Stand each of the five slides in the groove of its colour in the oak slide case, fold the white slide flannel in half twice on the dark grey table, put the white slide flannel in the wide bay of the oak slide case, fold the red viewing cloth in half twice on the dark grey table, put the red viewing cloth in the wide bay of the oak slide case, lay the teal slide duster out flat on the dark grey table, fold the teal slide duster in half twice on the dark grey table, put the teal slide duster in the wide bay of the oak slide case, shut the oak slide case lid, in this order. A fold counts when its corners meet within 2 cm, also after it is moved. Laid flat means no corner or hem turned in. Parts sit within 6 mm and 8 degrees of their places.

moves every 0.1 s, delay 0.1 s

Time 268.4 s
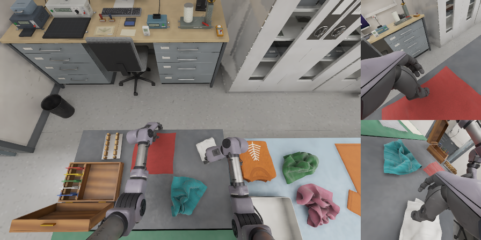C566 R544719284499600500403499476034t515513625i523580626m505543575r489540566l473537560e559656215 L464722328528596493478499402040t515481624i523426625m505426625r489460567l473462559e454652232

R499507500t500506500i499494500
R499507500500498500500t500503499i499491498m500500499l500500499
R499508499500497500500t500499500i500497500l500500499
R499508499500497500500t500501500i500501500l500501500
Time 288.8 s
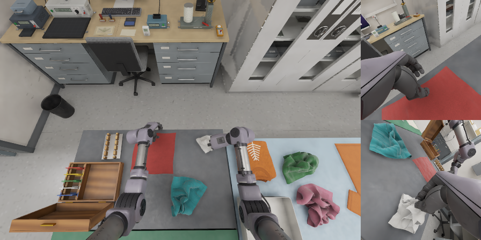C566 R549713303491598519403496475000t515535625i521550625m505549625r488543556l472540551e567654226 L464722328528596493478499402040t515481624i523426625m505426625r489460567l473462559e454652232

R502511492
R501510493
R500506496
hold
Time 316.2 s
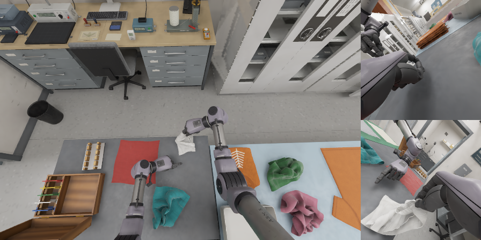C565 R509695317466594499409467476000t515537625i521549625m505551626r488543556l472540551e545643249 L484730277534593512412536470000t533422594i526391621m505460564r489463559l473463555e451652198

R506473492497500504500 L483495493
R507473490497501504500 L485497495
R507471488497501504500 L492499497
R508470486497500505500t504530487
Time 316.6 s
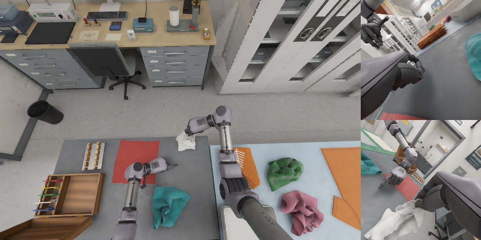C565 R512683313461592496410461478000t515537625i521549625m505551626r488543556l472540551e549645244 L477727274534593512412536470000t533422594i526390621m505460564r489463559l473463555e445652194

R511470485498500505500
R511472483497500505500
R510476481497500505500
R511482480497500505500
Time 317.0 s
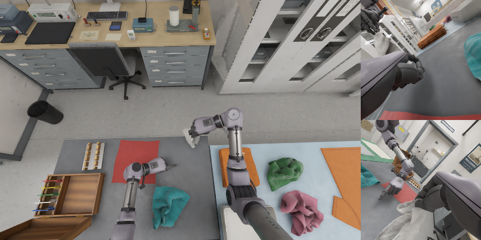C565 R515670307455589494413455480000t515537625i521549625m505551626r488543556l472540551e555648239 L476727274534593512412536470000t533422594i526390621m505460564r489463559l473463555e445652194

R512487479497501505500
R512489478497501504500
R511491477498500503500
R511493476498500502500
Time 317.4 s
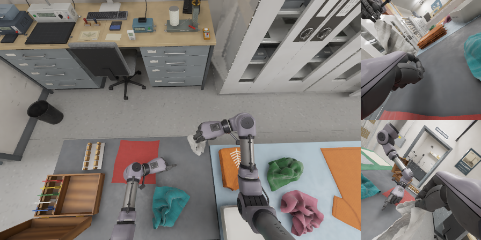C565 R520664297450586491416449483000t515537625i521549625m505551626r488543556l472540551e565650231 L476727274534593512412536470000t533422594i526390621m505460564r489463559l473463555e445652194

R511495475499500502500
R510496476
R509498479
R508499482 L499500500
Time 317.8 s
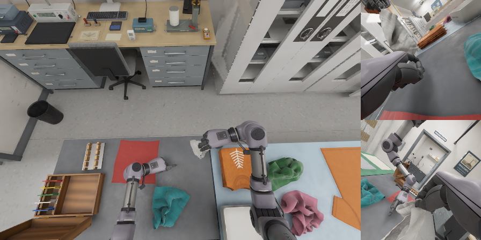C565 R525661287448585490417447484000t515537625i521549625m505551626r488543556l472540551e576650221 L476727274534593512412536470000t533422594i526390621m505460564r489463559l473463555e445652194

R505500489
hold
hold
hold
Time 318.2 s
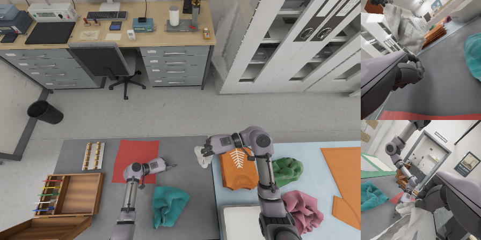C565 R527661282448585490417447484000t515537625i521549625m505551626r488543556l472540551e581649216 L476727274534593512412536470000t533422594i526390621m505460564r489463559l473463555e445652194

hold
hold
hold
hold
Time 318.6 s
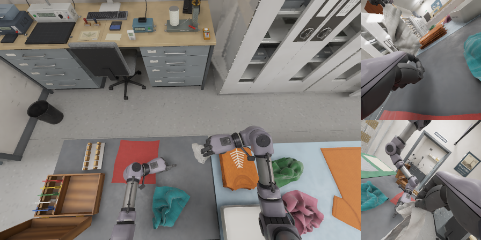C565 R527661282448585490417447484000t515537625i521549625m505551626r488543556l472540551e581649216 L476727274534593512412536470000t533422594i526390621m505460564r489463559l473463555e445652194

hold
hold
hold
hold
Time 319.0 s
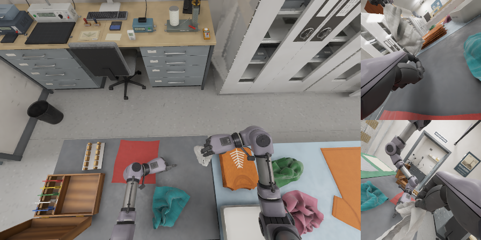C565 R527661282448585490417447484000t515537625i521549625m505551626r488543556l472540551e581649216 L476727274534593512412536470000t533422594i526390621m505460564r489463559l473463555e445652194

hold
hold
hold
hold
